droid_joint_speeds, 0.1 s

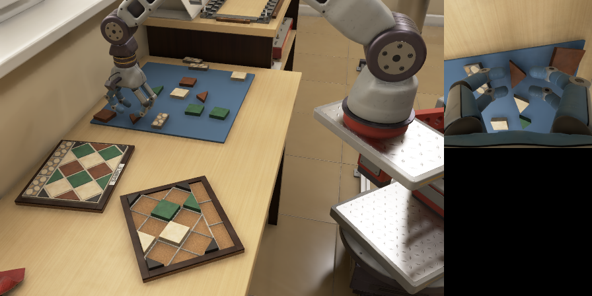R joints 38 51 82 0 47 11, 825 -408 33, -1 0 -100, 65 -76 -1, 34, tips 18 -25 131, 18 25 131, -18 25 131, -18 -25 131. Torso joints 317. Base. Camera 1085 645 670, -37 -72 -59, -89 46 0

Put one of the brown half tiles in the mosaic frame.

[0.00, 0.01, 0.04, 0.00, -0.05, -0.01, 0.78, 0.000, 0.049, 0.000, 0.000, -0.041, 0.001, 0.000, -0.034, 0.001, 0.000, 0.037, 0.001, 0.000, 0.000, 0.000, 0.00]
